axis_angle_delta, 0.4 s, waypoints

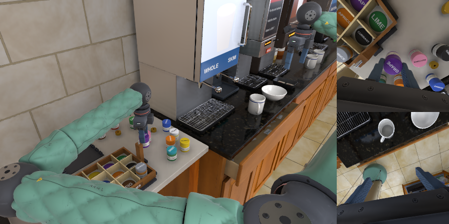R 508 -539 329, 0 0 -100, 0 -100 0, 110. L 727 135 91, -1 0 -100, 73 -69 0, 42. Base. Camera 6 503 717, 70 -48 -53, -58 -82 -2

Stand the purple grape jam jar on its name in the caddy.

right position: 0.0 0.0 0.0; rotation: -0.97 -0.24 -0.04 0.1
left position: 1.6 11.7 1.8; rotation: 0.00 0.00 1.00 17.6; gripper: 3.6
base: 0.0 0.0 0.0
